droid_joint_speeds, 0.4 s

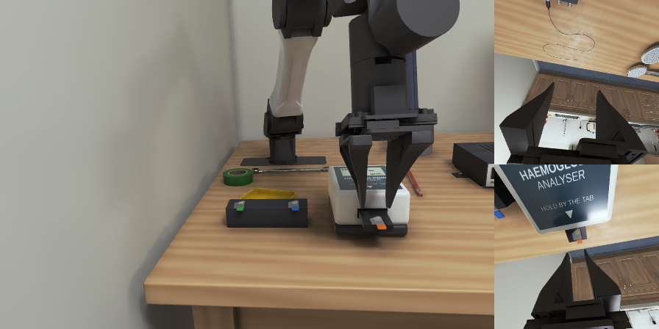R joints 17 36 66 60 95 15, 501 -169 76, 30 1 -95, -1 100 1, 26. L joints 0 -10 74 87 90 -1, 308 299 291, 48 -1 -88, 2 100 0, 75. Camera 936 -249 245, -95 -15 -27, -14 99 -6

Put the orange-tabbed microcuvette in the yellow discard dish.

[0.00, 0.04, -0.03, -0.02, 0.01, 0.00, 0.65, 0.00, 0.00, 0.00, 0.00, 0.00, 0.00, 0.00]
